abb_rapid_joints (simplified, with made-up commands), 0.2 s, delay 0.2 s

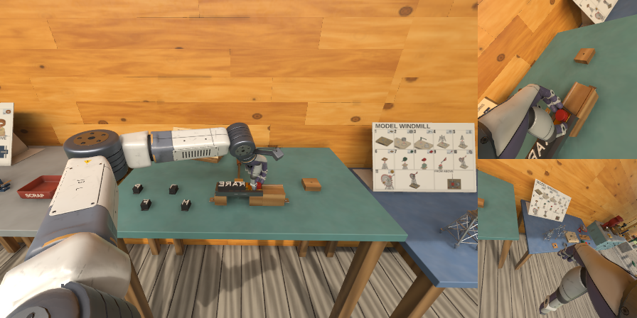R joints 118 45 -77 98 -95 98 -128, 537 -198 332, 0 0 -100, 100 0 0, 96, tips 15 -12 123, 21 106 124, 4 106 125, -13 107 122, -28 104 102. L joints 111 70 -110 101 69 -63 52, 588 405 79, -1 0 -100, -97 -25 1, 29, tips 15 -25 124, 24 -68 125, 6 -69 125, -10 -41 65, -22 -40 59. Torso joints 592. Head 42 28. Camera 117 62 482, 65 59 -47, 67 -74 0
T_ROB_R: MoveAbsJ [118.3,45.1,-76.7,98.5,-95.0,97.9,-127.7], v10, fine, tool0;
T_ROB_R: g_MoveTo 96.0;
T_ROB_R: Set_thumb [14.9,-12.0,123.1];
T_ROB_R: Set_index [21.1,105.6,124.2];
T_ROB_R: Set_middle [3.9,106.3,125.3];
T_ROB_R: Set_ring [-12.5,106.7,121.6];
T_ROB_R: Set_little [-28.1,104.4,102.2];
T_ROB_L: MoveAbsJ [110.6,69.8,-110.1,101.5,68.6,-63.2,52.1], v10, fine, tool0;
T_ROB_L: g_MoveTo 29.0;
T_ROB_L: Set_thumb [15.1,-24.6,124.4];
T_ROB_L: Set_index [24.1,-68.4,125.3];
T_ROB_L: Set_middle [6.4,-68.8,125.4];
T_ROB_L: Set_ring [-10.1,-40.6,64.5];
T_ROB_L: Set_little [-21.6,-39.6,58.8];
Set_torso [592.4];
Set_head [42.4,28.1];

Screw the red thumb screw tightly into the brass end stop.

T_ROB_L: MoveAbsJ [108.9,55.2,-110.7,95.3,64.6,-93.7,104.6], v300, fine, tool0;
T_ROB_L: g_MoveTo 29.2;
T_ROB_L: Set_thumb [14.9,-24.4,124.4];
T_ROB_L: Set_index [24.2,-68.3,125.3];
T_ROB_L: Set_middle [6.4,-68.9,125.4];
T_ROB_L: Set_ring [-10.1,-40.6,65.9];
T_ROB_L: Set_little [-20.6,-38.6,59.8];
